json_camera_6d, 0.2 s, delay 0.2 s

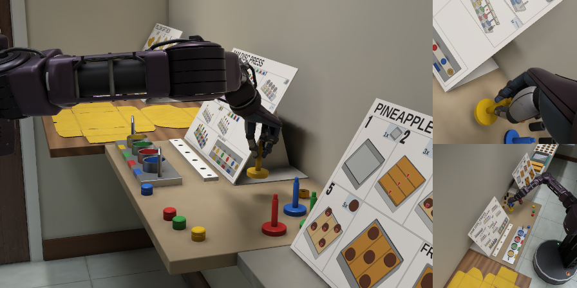R 92 17 1270, -1 96 27, 79 -16 59, 3, tips 12 30 104, 21 46 106, 6 47 106, -8 34 50, -18 33 45. Base. Camera 463, 1 -96 -27
{"arm": {"position": [0.092, 0.017, 1.270], "rotation": [-0.616, -0.222, 0.756, 0.788, -0.159, 0.595], "gripper": 0.003, "thumb": [0.012, 0.030, 0.104], "index": [0.021, 0.046, 0.106], "middle": [0.006, 0.047, 0.106], "ring": [-0.008, 0.034, 0.050], "little": [-0.018, 0.033, 0.045]}, "base": [0.000, 0.000, 0.000]}

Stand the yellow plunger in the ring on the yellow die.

{"arm": {"position": [0.022, -0.018, 1.341], "rotation": [-0.605, -0.224, 0.764, 0.796, -0.156, 0.585], "gripper": 0.000, "thumb": [0.015, 0.048, 0.098], "index": [0.018, 0.036, 0.102], "middle": [0.005, 0.038, 0.102], "ring": [-0.008, 0.035, 0.048], "little": [-0.018, 0.034, 0.043]}, "base": [0.000, 0.000, 0.000]}
